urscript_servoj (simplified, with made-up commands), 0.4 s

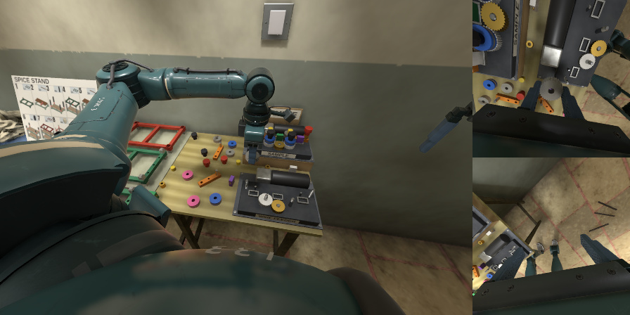R joints 105 31 -87 71 -81 104 -138, 546 -194 263, 0 0 -100, 0 -100 0, 110. L joints 97 53 -93 113 95 -91 -4, 420 215 145, 0 0 -100, -90 -44 0, 40. Torso joints 348. Base. Camera 96 48 480, 59 42 -69, 58 -81 0
right: servoj([1.8340, 0.5435, -1.5247, 1.2439, -1.4130, 1.8138, -2.4159])
right: rq_move(0)
left: servoj([1.6939, 0.9221, -1.6221, 1.9660, 1.6575, -1.5878, -0.0766])
left: rq_move(162)
set_torso([0.348])
set_base([0.000, 0.000, 0.0000])

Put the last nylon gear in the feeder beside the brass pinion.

right: servoj([1.8406, 0.5396, -1.5222, 1.2354, -1.4094, 1.8221, -2.4193])
left: servoj([1.6842, 0.6498, -1.6055, 1.9543, 1.6689, -1.5680, 0.1828])
left: rq_move(169)
set_torso([0.344])
